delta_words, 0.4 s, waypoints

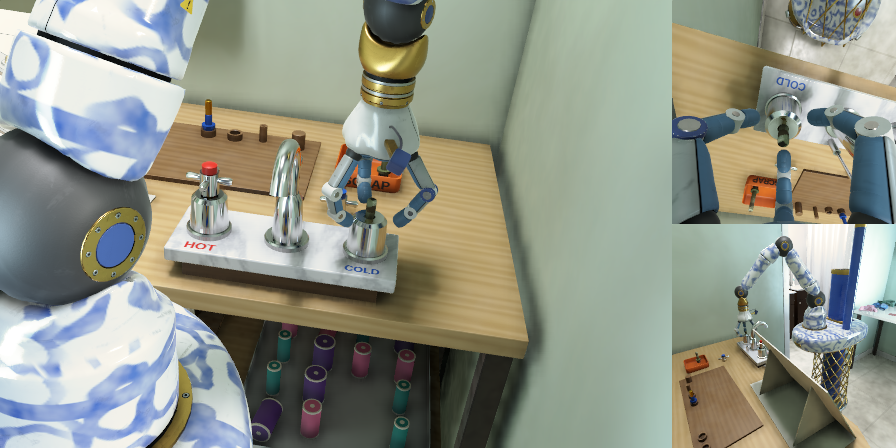R 83 418 720, 0 100 0, -93 0 38, 59, tips 0 -38 139, 32 18 139, -33 19 140. Base. Camera 1372, 5 52 85, 100 -10 0

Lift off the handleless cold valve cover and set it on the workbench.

R left 1 down 31 tipaway 0 close 11t500505494i495497493m505497493 B500500500
